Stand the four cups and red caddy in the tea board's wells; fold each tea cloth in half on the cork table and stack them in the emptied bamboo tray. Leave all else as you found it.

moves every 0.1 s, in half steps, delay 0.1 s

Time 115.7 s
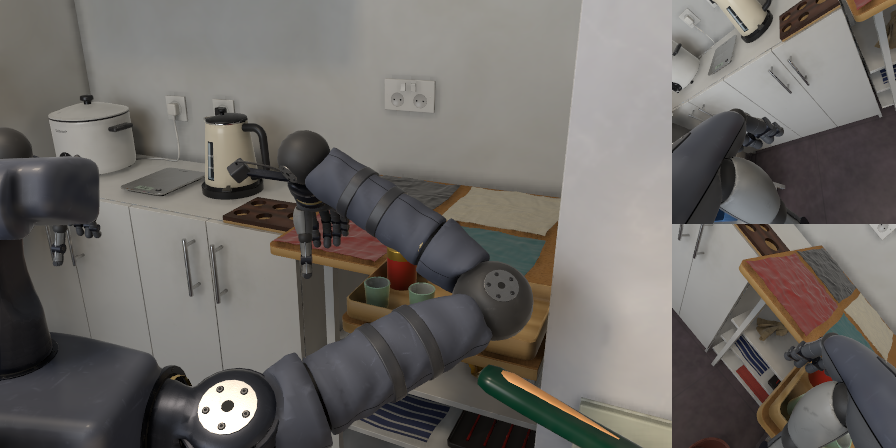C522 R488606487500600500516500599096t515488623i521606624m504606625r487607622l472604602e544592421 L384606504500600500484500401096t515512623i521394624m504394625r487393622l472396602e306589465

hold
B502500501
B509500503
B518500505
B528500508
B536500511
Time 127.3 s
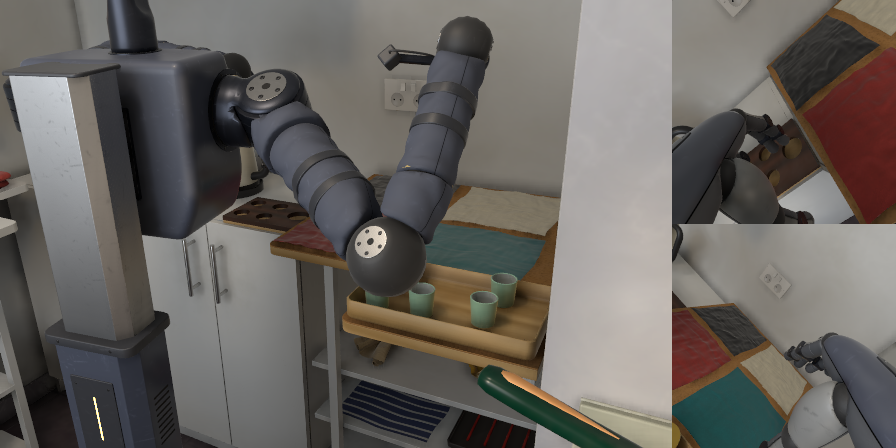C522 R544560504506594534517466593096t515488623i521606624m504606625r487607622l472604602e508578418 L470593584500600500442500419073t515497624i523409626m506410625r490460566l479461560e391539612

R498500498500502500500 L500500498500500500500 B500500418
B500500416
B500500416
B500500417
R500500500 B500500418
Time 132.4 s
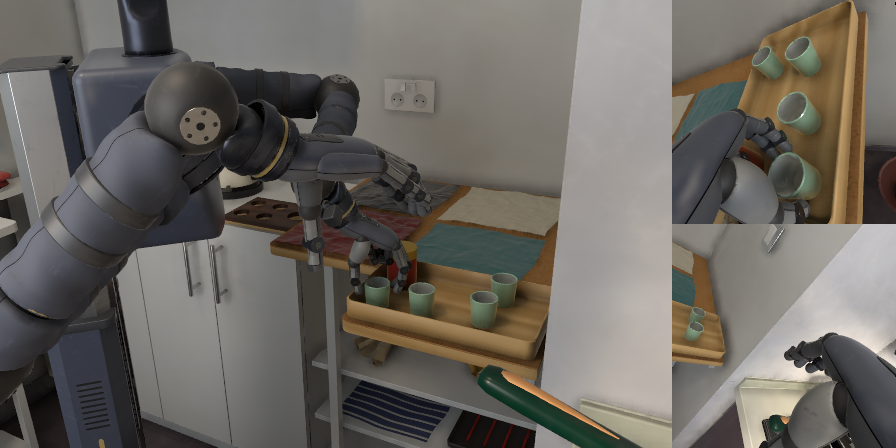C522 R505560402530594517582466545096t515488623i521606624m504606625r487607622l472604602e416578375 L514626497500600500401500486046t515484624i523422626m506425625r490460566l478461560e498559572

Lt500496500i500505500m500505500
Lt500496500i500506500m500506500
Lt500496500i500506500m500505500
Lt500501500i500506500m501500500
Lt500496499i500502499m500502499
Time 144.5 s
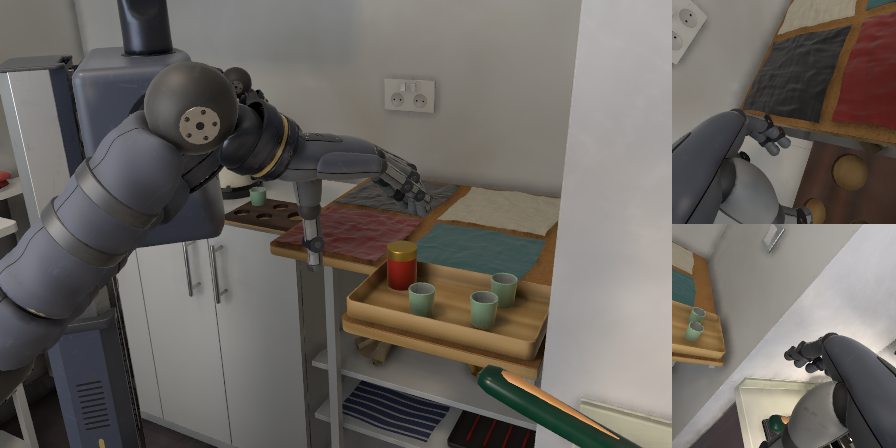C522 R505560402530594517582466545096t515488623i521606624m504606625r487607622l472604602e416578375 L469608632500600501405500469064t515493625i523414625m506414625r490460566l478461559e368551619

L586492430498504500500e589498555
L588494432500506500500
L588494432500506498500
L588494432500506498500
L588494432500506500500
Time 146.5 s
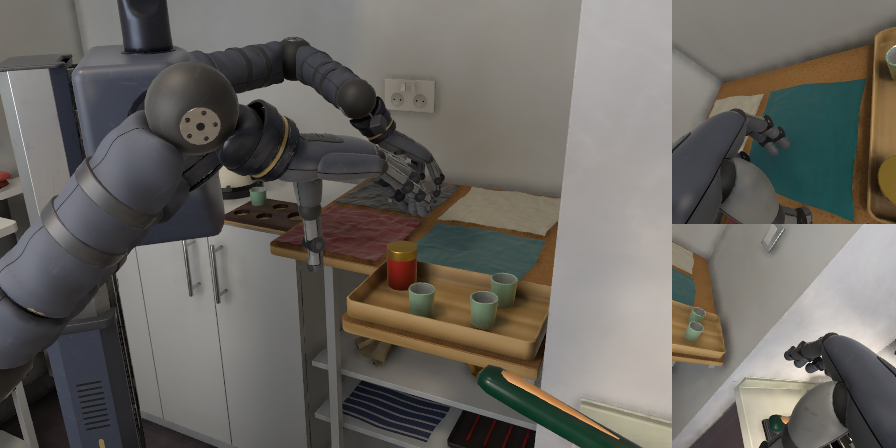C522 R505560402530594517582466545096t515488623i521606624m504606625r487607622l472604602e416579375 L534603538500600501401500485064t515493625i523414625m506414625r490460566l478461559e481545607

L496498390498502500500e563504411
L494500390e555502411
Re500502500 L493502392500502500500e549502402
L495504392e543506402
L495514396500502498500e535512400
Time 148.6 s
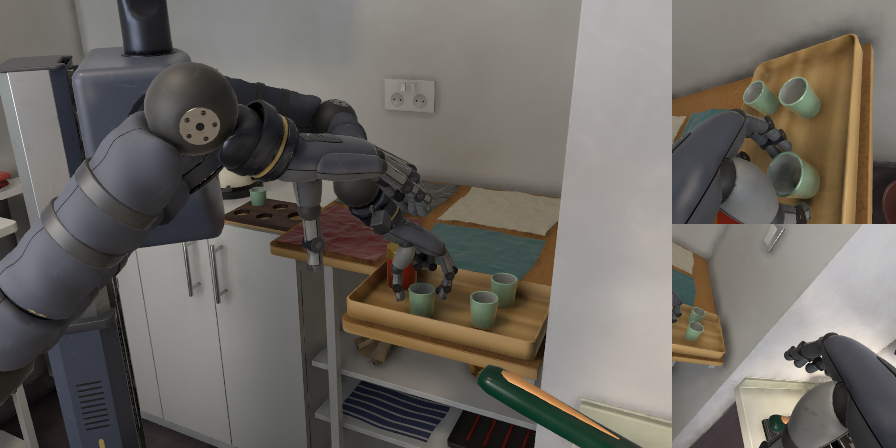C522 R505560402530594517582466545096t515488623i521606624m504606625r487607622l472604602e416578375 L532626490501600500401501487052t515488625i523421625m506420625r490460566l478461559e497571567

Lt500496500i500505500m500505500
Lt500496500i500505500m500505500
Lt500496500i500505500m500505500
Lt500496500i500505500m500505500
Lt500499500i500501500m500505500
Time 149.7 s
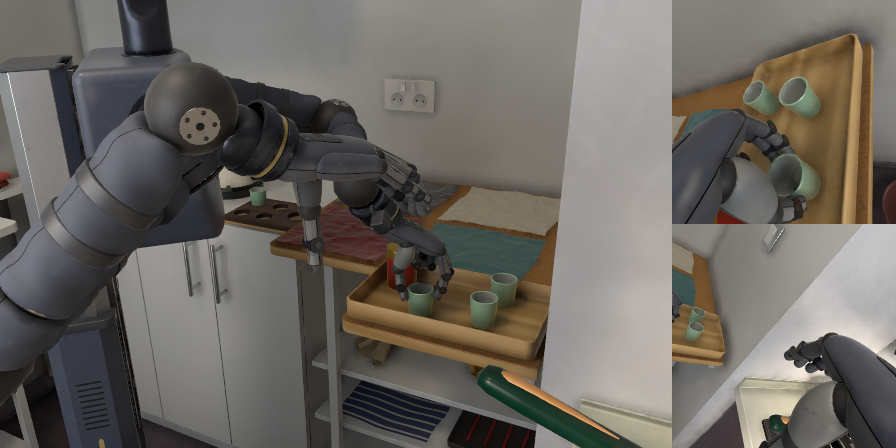C522 R505560402530594517582466545096t515488623i521606624m504606625r487607622l472604602e416578375 L532626490501600500401501487036t515481624i524429625m506430625r490460563l479461557e497571567

Ll501499498
Lr500500497l500500498
L500498500
L500484500r500499497l500500498
L500468500
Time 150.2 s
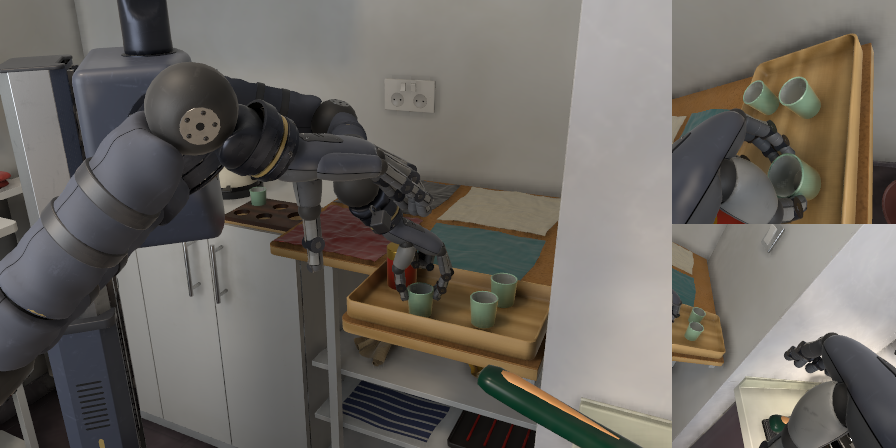C522 R505560402530594517582466545096t515488623i521606624m504606625r487607622l472604602e416578375 L532626490500600500401500486036t515481624i524430625m506430625r490460559l479461553e497570567

L500446500
L500428504t502484497r499499498l500499499
L501414518500500502500e505456522
L504414538e502448536
L506438570500498500500r500498499l500499499
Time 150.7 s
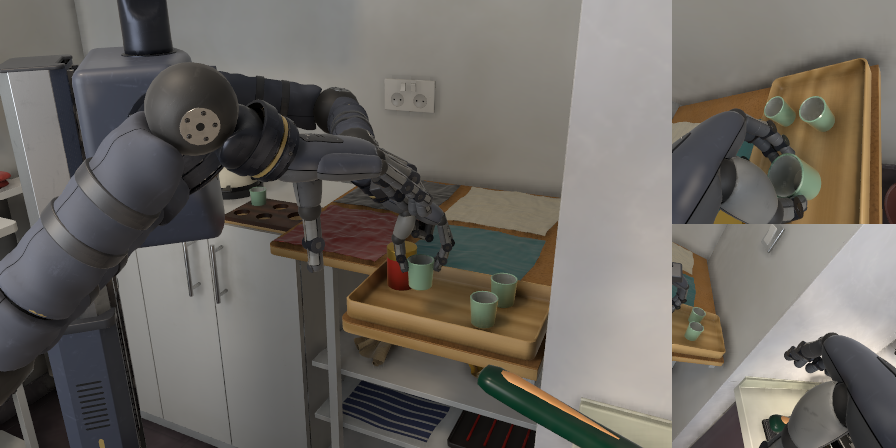C522 R505560402530594517582466545096t515488623i521606624m504606625r487607622l472604602e416578375 L533608493500600500401500487036t515481625i524430625m506430625r490458556l479459551e498560572

L507468594500496500500
L511488609
L510498611500498502500
L509502609500496502500e451494594
L509500607500496500500e448490585
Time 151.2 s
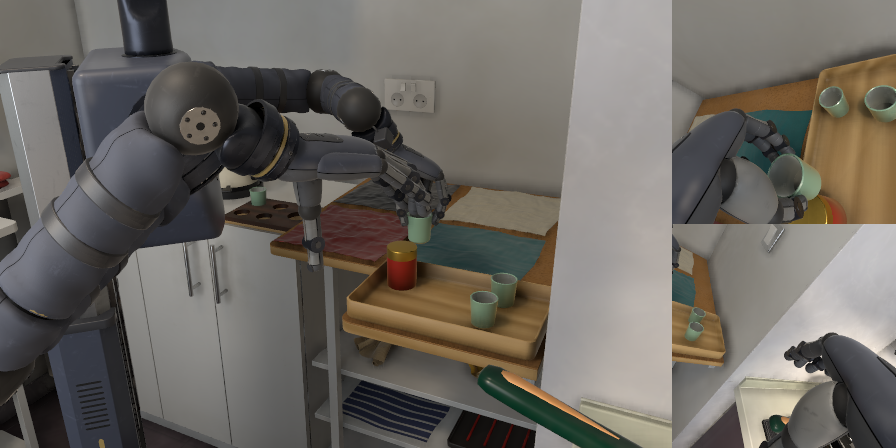C522 R505560402530594517582466545096t515488623i521606624m504606625r487607622l472604602e416578375 L535602519499600500401499484036t516481625i524430625m506430625r490457556l478459551e488558596

L509498607e440494585
L507500608500498500500e436494577
L503500608500496500500
L497502608500496500500
L489502608500496500500
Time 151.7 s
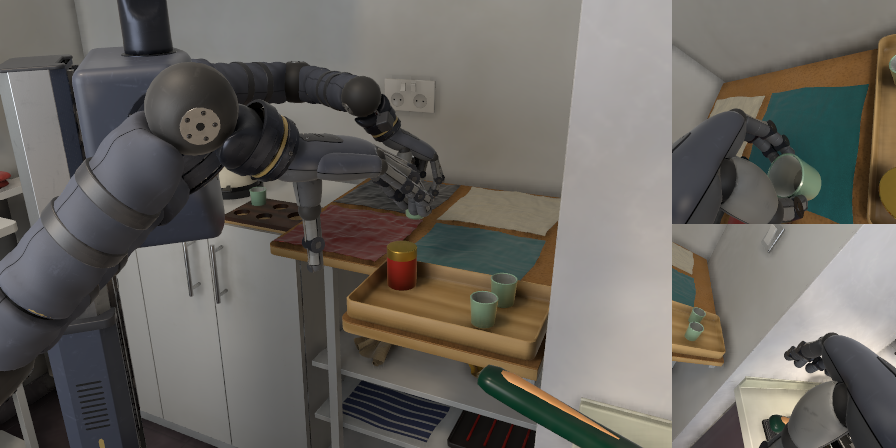C522 R505560402530594517582466545096t515488623i521606624m504606625r487607622l472604602e416578375 L536602549500600500402500481036t516481625i524430625m506430625r490457556l478459551e470557617

L481500607
L471500605500496500500e409488555
L463502600
L455502598502496500500
L447502593
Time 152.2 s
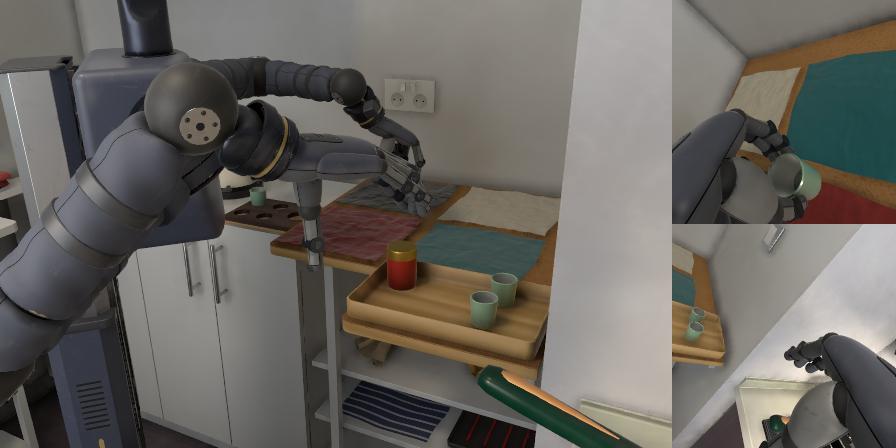C522 R505560402530594517582466545096t515488623i521606624m504606625r487607622l472604602e416578375 L528602577500600500402500478036t516481625i524430625m506430625r490457556l478459551e444555631

L437504589500496500500
L432504583
L426502576500496502500
L420502572
L416504568500498500500
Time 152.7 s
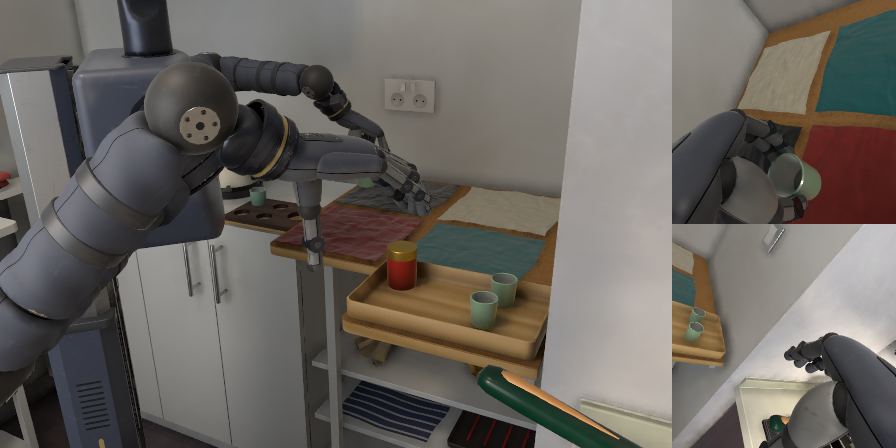C522 R505560402530594517582466545096t515488623i521606624m504606625r487607622l472604602e416578375 L510603600500600500403500475036t516481625i524430625m506430625r490457556l478459551e413552635

L413504564500496500500
L411502560
L409504559500498500500
L409504559500496500500e386474454
L409504559
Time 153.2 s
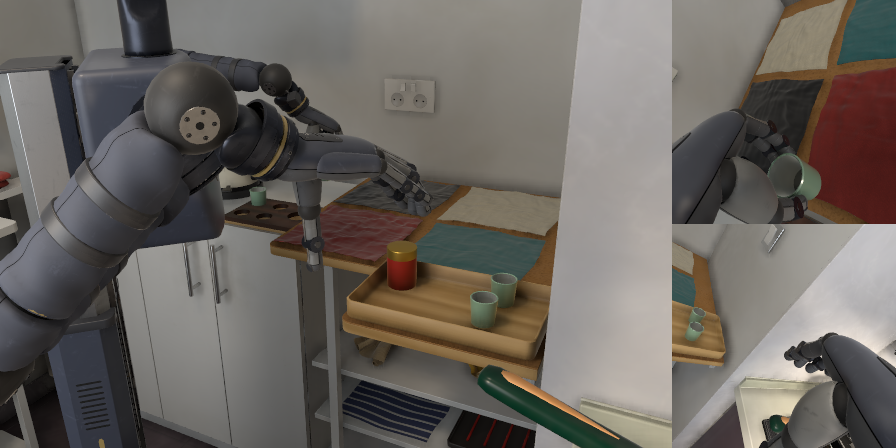C522 R505560402530594517582466546096t515488623i521606624m504606625r487607622l472604602e416578375 L485604617500600500404500472036t516481625i524430625m506430625r490457556l478459551e381544626

L409506557500496500500
L407508555500496502500
L407510551
L405514547e433480435
L402524539e441488435
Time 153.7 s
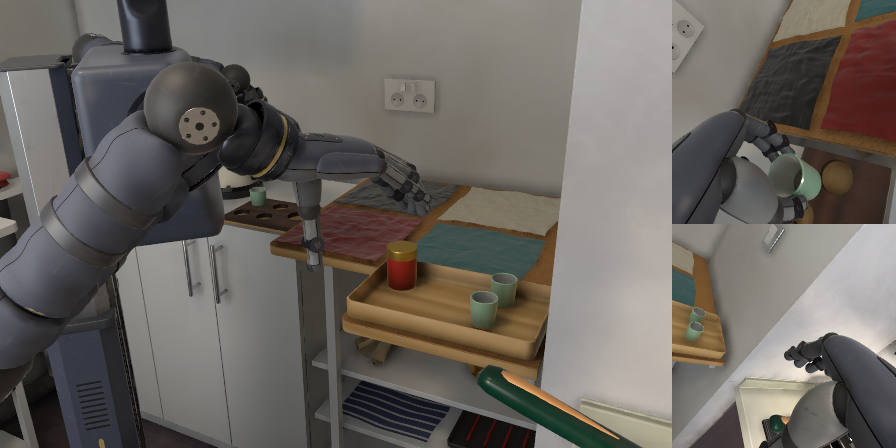C522 R505560402530594517582466546096t515488623i521606624m504606625r487607622l472604602e416578375 L460606631500600500405500470036t516481625i524430625m506430625r490457556l478459551e359537609

L402532529500500500500e449492437
L407544523e459500446
L417556516e464512454
L447566509
L476570505
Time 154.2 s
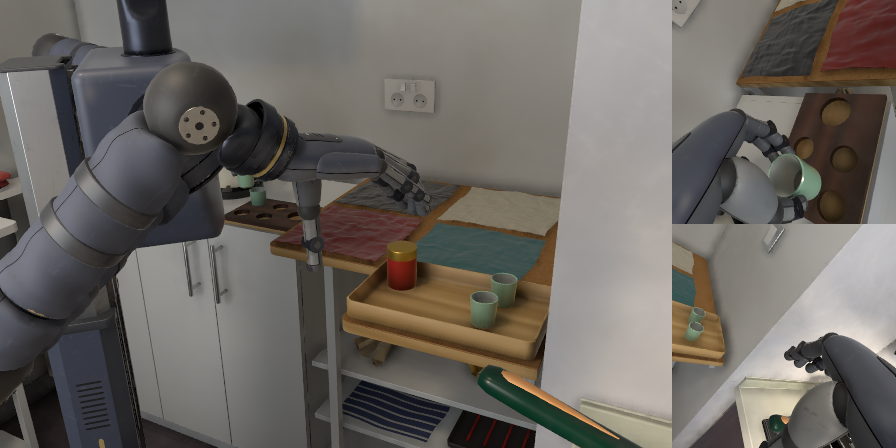C522 R505560402530594517582466545096t515488623i521606624m504606625r487607622l472604602e416578375 L435618638500600500405500469036t516481625i524430625m506430625r490457556l478459551e349539597

L494558502
L500540500
L500520500
L500506498
hold
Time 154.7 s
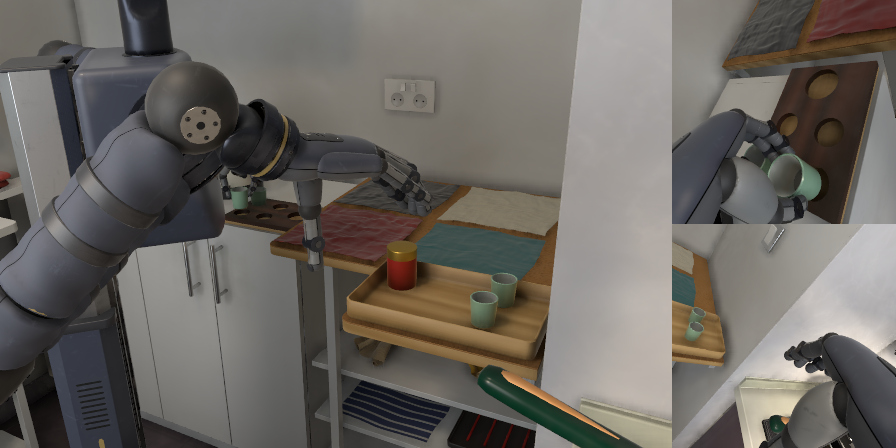C522 R505560402530594517582466545096t515488623i521606624m504606625r487607622l472604602e416578375 L434630638500600500405500469036t516481625i524430625m506430625r490457556l478459551e351541600

hold
hold
L502504500
L502508498
L502510498
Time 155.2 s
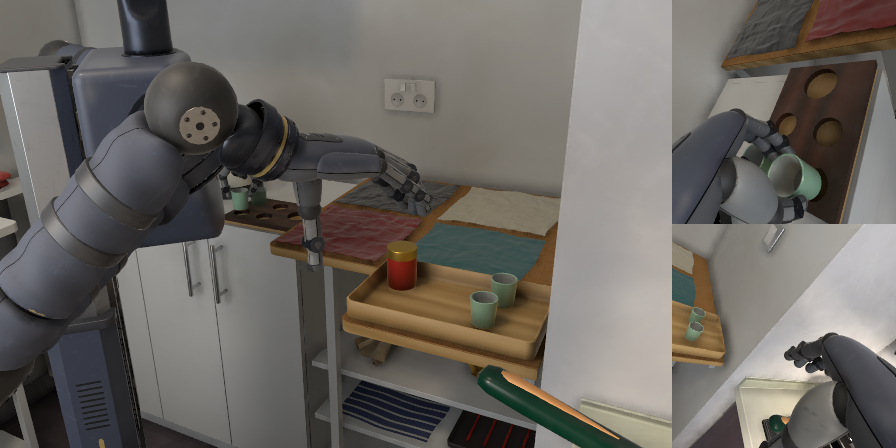C522 R505560402530594517582466545096t515488623i521606624m504606625r487607622l472604602e416578375 L434631638500600500405500470036t516481625i524430625m506430625r490457556l478459551e351541600

L500510498
L500510500
L500510500
L500508500
L500506500
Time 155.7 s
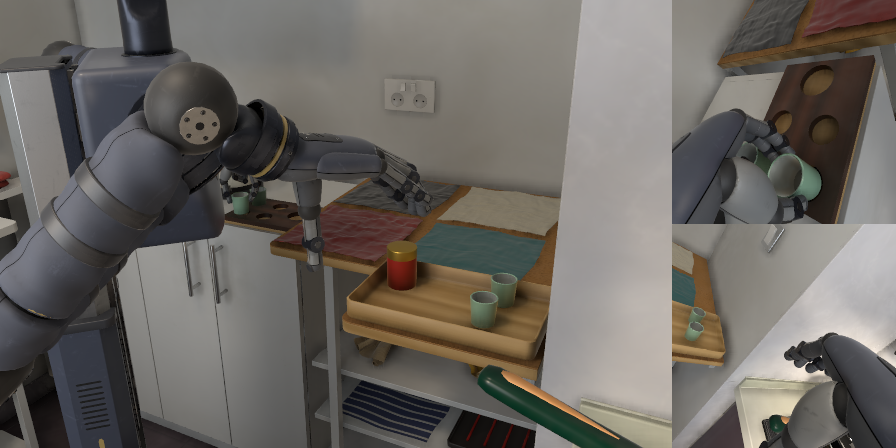C522 R505560402530594517582466545096t515488623i521606624m504606625r487607622l472604602e416578375 L434633638500600500405500470036t516481625i524430625m506430625r490457556l478459551e352541602

L500506500
L500506500
L500506500
L500504500
L500504500
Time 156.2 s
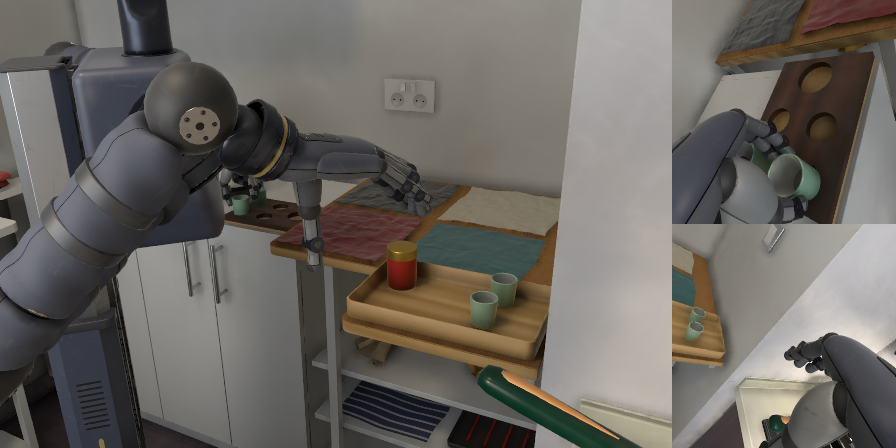C522 R505560402530594517582466545096t515488623i521606624m504606625r487607622l472604602e416578375 L434635638500600500405500470036t516481625i524430625m506430625r490457556l478459551e353542602

L500504500e500508500
L500504500
L500504500
L500506500
hold
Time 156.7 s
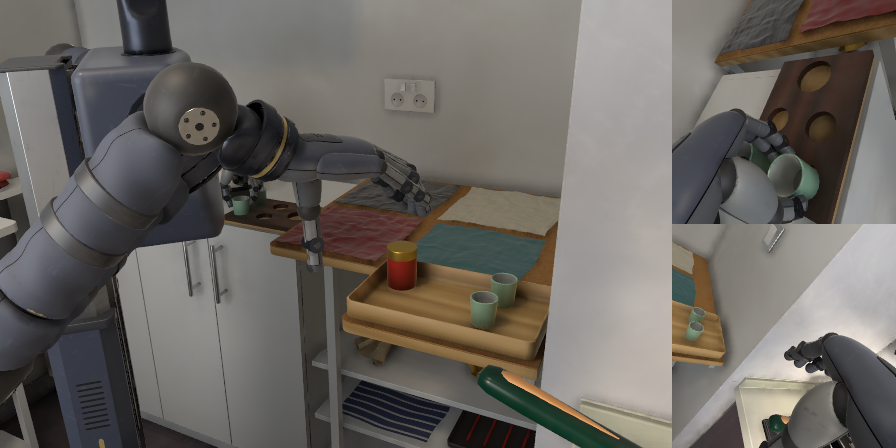C522 R505560402530594517582466545096t515488623i521606624m504606625r487607622l472604602e416578375 L434636638500600500405500470036t516481625i524430625m506431625r490457556l478459551e353543603

L500500500
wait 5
Lt500488498i499506499m500505498
Lt500496500i500502500m500502500
Lt500501500i500499500m500499500
Lt500502500i500498500m500498500
Lt500503500i500497500m500497500
Lt500504500i500496500m500496500
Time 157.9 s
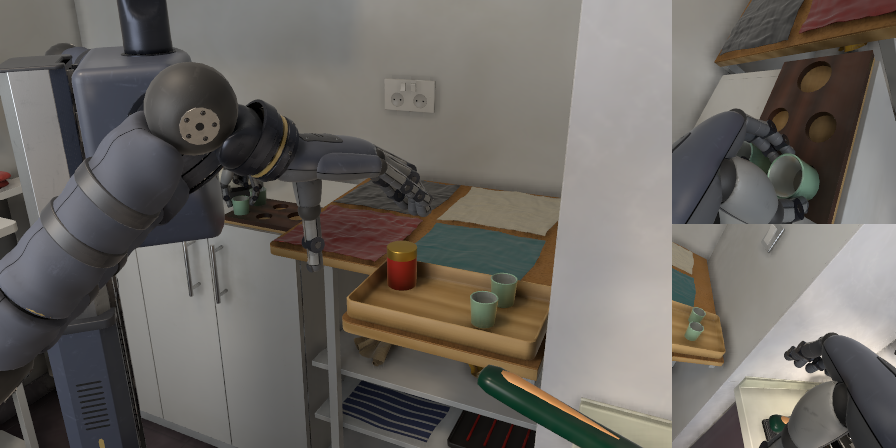C522 R505560402530594517582466545096t515488623i521606624m504606625r487607622l472604602e416578375 L434636638500600500405500470041t515484625i524427625m506428625r490457556l478459551e353543602

Lt500509500i500489500m500487500r500502504l500500503
L500500500t500507500i500490500m500489500r500501503l500501503
Lt500504500r500502507l501502506
Lr500501504l500501503
Lr500500504
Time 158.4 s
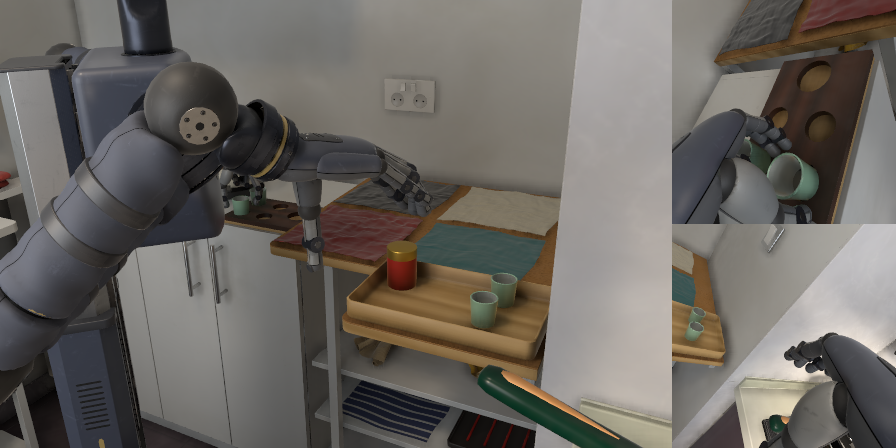C522 R505560402530594517582466545096t515488623i521606624m504606625r487607622l472604602e416578375 L434636638500600500405500470060t515491625i524416625m506416626r490459562l478460556e353543603

Lr500500502l500500502
Lr500500502
Lr500500502
Lr500500502l501500502
L500498500t500501500i500498500m500498500r500501501
L500484500
L500468500i500498500
L500446500
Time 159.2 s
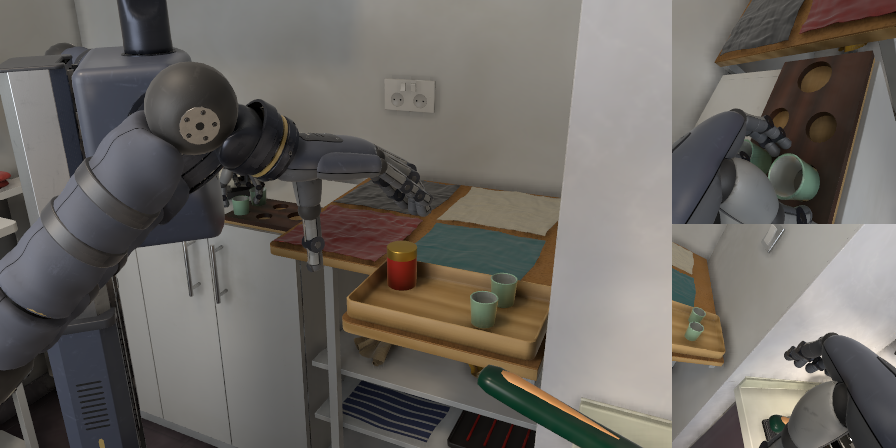C522 R505560402530594517582466545096t515488623i521606624m504606625r487607622l472604602e416578375 L434633638500600500405500469063t515492625i524414625m506414625r490460566l479460559e352541601

L502428498
L516414495
L539412490e498480494
L567432483
L591458479
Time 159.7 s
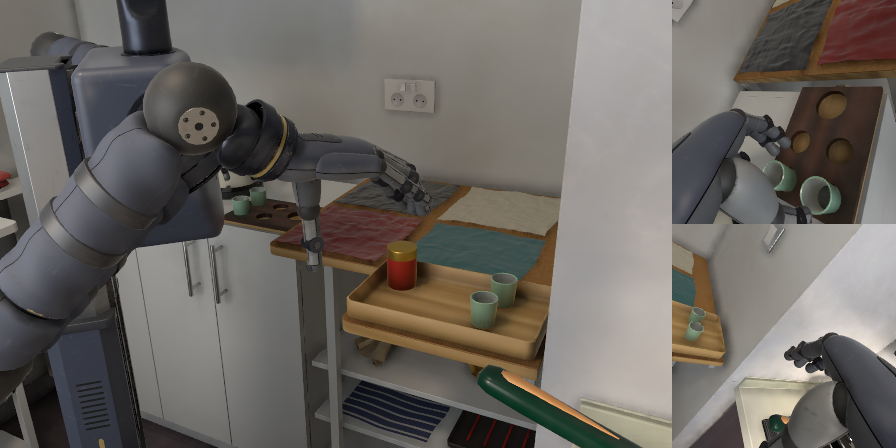C522 R505560402530594517582466545096t515488623i521606624m504606625r487607622l472604602e416578375 L440613636500600500405500469063t515492625i524414625m506414625r490460566l479460559e351535599

L604476471e555506569
L604484465e557522569
L602486459
L598488453500500498500
L595490445500504498500
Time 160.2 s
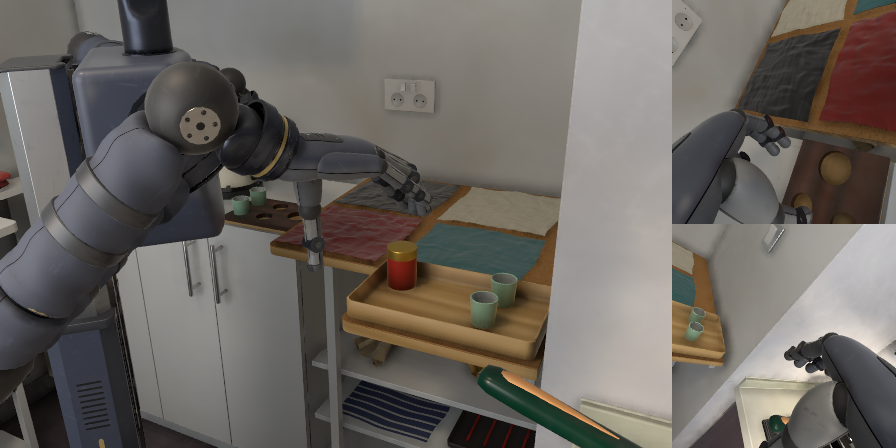C522 R505560402530594517582466545096t515488623i521606624m504606625r487607622l472604602e416578375 L467607627499600500405499470063t515492625i524414625m506414625r490460566l479460559e369540618

L591494439500508500500
L589494436500510500500
L587496434500508498500
L588496432500508498500
L588494432500508500500
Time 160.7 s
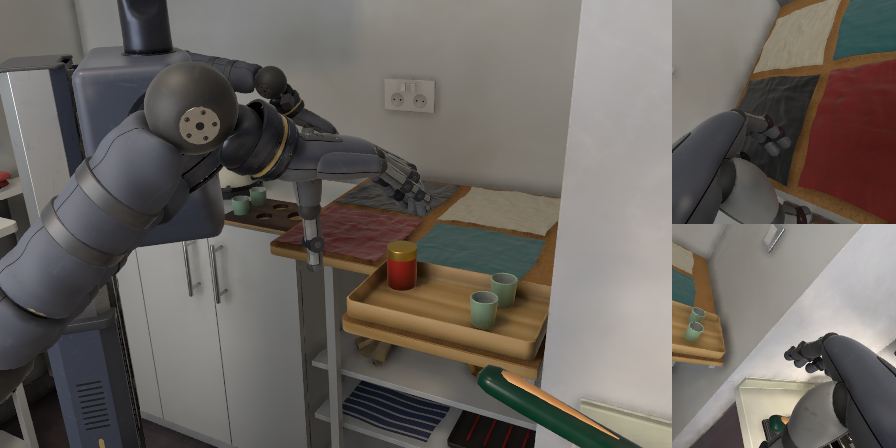C522 R505560402530594517582466545096t515488623i521606624m504606625r487607622l472604602e416578375 L492605611500600500403500476063t515492625i524414625m506414625r490460566l479460559e396547632

L586494432500508500500
L586496430500508500500
L582496428500506500500e620518502
L578496424500506500500e619512492
L574496420500508498500e615510482
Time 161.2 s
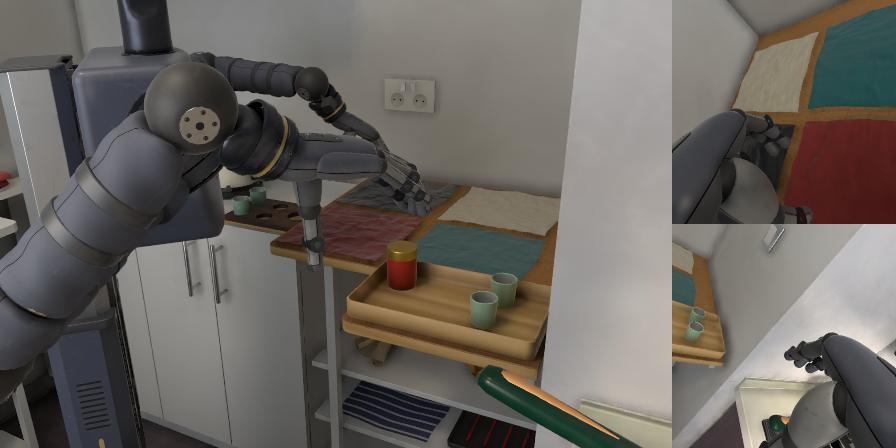C522 R505560402530594517582466545096t515488623i521606624m504606625r487607622l472604602e416578375 L516604592500600500401500483063t515492625i524414625m506414625r490460566l479460559e429553635

L570496415500508498500
L565496411500508500500
L561496409500508500500
L557498407500508498500
L551498402500508498500
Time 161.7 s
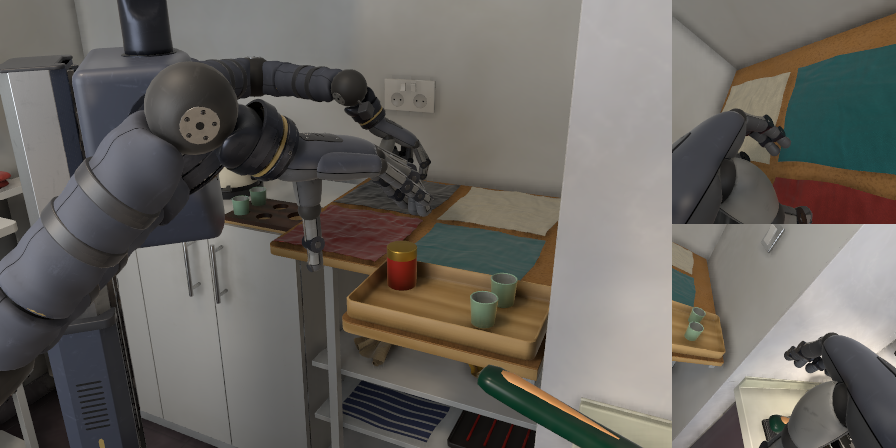C522 R505560402530594517582466545096t515488623i521606624m504606625r487607622l472604602e416578375 L534603568500600500400500491063t515492625i524414625m506414625r490460566l479460559e458557625

L545498400500508500500e585502444
L541498398500508500500e583498434
L535498398500508500500e576502432
L529498395498508498500e568504429
L525498393498508498500e564504423
